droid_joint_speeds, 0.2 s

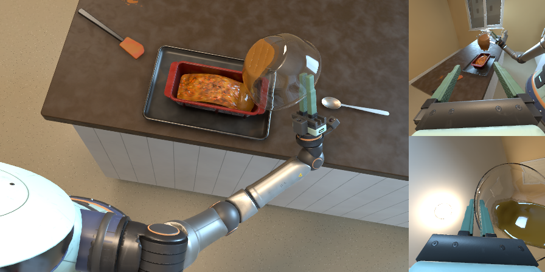R joints 26 23 42 67 -44 73 13, 503 -497 1176, 58 32 75, 50 60 -63, 10. L joints 17 45 31 133 -67 78 -17, 348 201 1234, 44 -88 -16, -90 -44 -3, 80. Torso joints 377. Camera -8 -280 1995, 37 0 -93, 16 -99 6

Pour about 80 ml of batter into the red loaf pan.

[-0.01, 0.09, -0.11, 0.16, -0.12, 0.04, -0.06, 1.00, 0.00, 0.00, 0.00, 0.00, 0.00, 0.00, 0.00, 0.00, 0.000]
